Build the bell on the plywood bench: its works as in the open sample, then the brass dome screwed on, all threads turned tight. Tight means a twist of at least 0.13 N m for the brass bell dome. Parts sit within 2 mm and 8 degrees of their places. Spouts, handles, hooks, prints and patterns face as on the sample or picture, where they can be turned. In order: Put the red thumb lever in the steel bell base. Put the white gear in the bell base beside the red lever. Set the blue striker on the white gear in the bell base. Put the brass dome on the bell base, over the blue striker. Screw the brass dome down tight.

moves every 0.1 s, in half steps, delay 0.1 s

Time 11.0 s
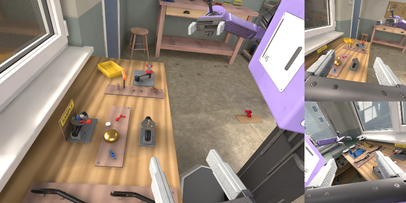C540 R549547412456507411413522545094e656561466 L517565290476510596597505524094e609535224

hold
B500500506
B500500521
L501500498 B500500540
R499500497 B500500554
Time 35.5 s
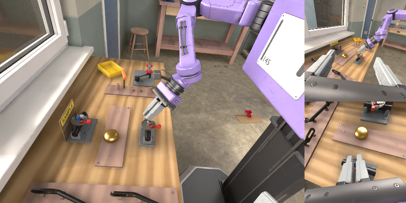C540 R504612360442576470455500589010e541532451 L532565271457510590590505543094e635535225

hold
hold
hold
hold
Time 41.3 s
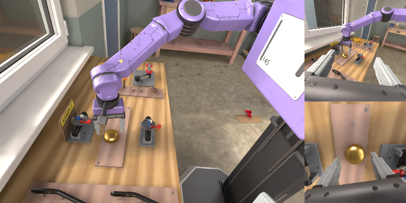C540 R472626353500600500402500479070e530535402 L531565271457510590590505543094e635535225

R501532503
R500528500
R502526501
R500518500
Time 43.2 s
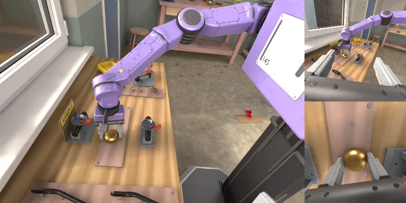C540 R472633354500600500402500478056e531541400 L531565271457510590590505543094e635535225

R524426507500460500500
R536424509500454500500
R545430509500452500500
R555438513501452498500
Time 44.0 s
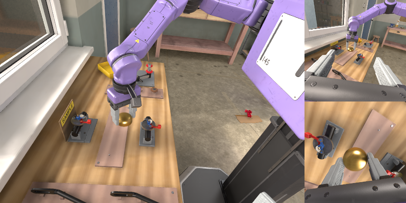C540 R485612357499600500425499434056e531519417 L531565271457510590590505543094e635535225

R581492518501452498500e513462537
R579506519501452498500
R574520516501454498500
R555534513500466500500
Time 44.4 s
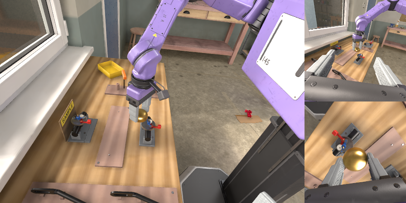C540 R499609360500600500447500415056e533512424 L531565271457510590590505543094e635535225

R532544509500480500500
R513536505
hold
R500506500500498500500
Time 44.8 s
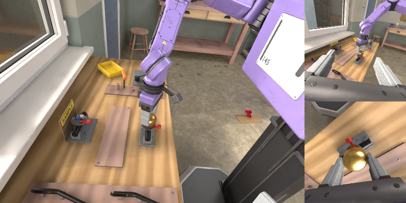C540 R506616362500600500460500408056e533513426 L531565271457510590590505543094e635535225

R501500498
hold
hold
R500502500
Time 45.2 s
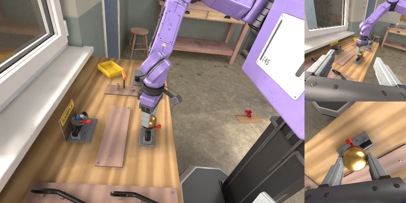C540 R506616362500600500461500408056e533514425 L531565271457510590590505543094e635535225

R501504503
R503508502
R502510501
R502512501
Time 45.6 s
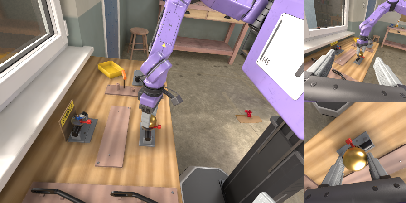C540 R506617362500600500461500408056e533514425 L531565271457510590590505543094e635535225

R499510502
R499510502
R500510500
hold
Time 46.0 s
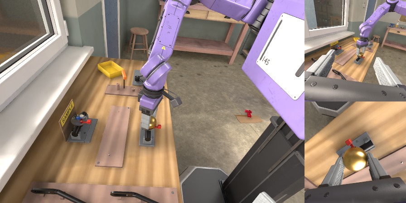C540 R506619362500600500461500408056e532515425 L531565271457510590590505543094e635535225

hold
hold
R500502500500544500500
R500502500500586500500
R500502500500620500500
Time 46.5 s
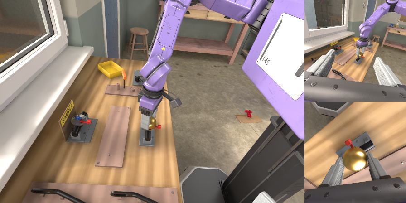C540 R506620362500600500457500410056e532516425 L531565271457510590590505543094e635535225

R500504500500630500500
R500502500500632500500
R500502500500632500500
R500502500500632500500
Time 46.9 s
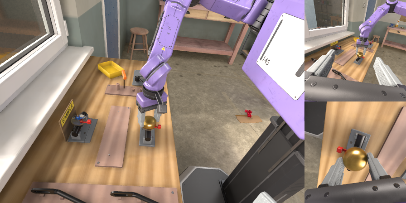C540 R506620362500600500408500461056e532517426 L531565271457510590590505543094e635535225

R500504500500634500500e499506502
R500502500500634500500
R500502500500634500500
R500502500500632500500
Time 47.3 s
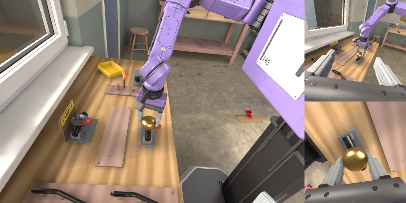C540 R506620362500600500407500536056e532518426 L531565271457510590590505543094e635535225

R500504500500632500500
R500502500500632500500
R500502500502632501500
R500502500502634501500
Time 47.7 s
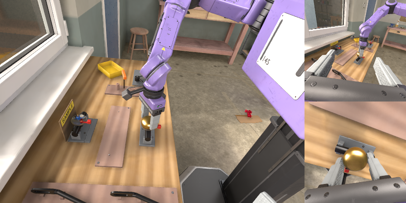C540 R506620362500600500459500591056e532519428 L531565271457510590590505543094e635535225

R500504500500634500500
R500504500500634500500e499510502
R500502500501632498500
R499502502501632498500
